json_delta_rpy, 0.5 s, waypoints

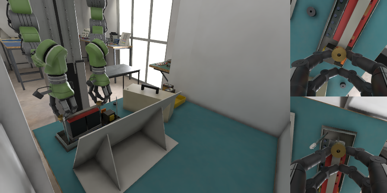R 483 -209 137, 0 0 -100, -96 -28 0, 22, tips 19 -19 146, 18 19 146, -18 6 142, -18 -6 142. L 468 -31 138, 0 0 -100, -89 -45 0, 22, tips 18 19 146, 18 -19 147, -18 -6 142, -18 6 142. Base. Camera 1054 -349 494, -59 67 -45, 72 69 7

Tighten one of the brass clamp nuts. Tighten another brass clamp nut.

{"right": {"position": {"x": -9.4, "y": -6.3, "z": 0.6}, "rotation": {"roll": 0.1, "pitch": 0.0, "yaw": 29.7}, "grip": 0.20, "thumb": {"thumb_x": 0.0, "thumb_y": -1.4, "thumb_z": 0.1}, "index": {"index_x": 0.0, "index_y": 1.0, "index_z": 0.0}, "middle": {"middle_x": 0.0, "middle_y": 1.2, "middle_z": 0.2}, "ring": {"ring_x": 0.0, "ring_y": -1.2, "ring_z": 0.2}}, "left": {"position": {"x": -7.8, "y": -6.9, "z": 1.1}, "rotation": {"roll": 0.1, "pitch": 0.1, "yaw": 29.8}, "grip": 0.20, "thumb": {"thumb_x": 0.0, "thumb_y": 2.2, "thumb_z": 0.2}, "index": {"index_x": 0.0, "index_y": -1.4, "index_z": 0.2}, "middle": {"middle_x": 0.0, "middle_y": -1.2, "middle_z": 0.2}, "ring": {"ring_x": 0.0, "ring_y": 1.2, "ring_z": 0.2}}, "base": {"forward": -0.1, "left": -0.1, "turn_left": 0.0}}
